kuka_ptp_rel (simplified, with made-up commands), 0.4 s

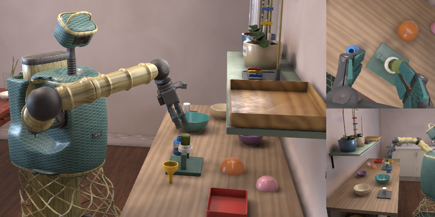R joints 116 36 89 114 -76 -77 -146, 652 25 188, 26 27 -93, 72 -70 0, 75. Torso joints 442. Camera 1638 -1405 758, -57 77 -29, 80 60 0

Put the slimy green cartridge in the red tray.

PTP_REL {A1 -1.67, A2 6.27, A3 0.93, A4 1.77, A5 -3.97, A6 5.16, A7 -3.51}
SET_torso({t1 1.8})
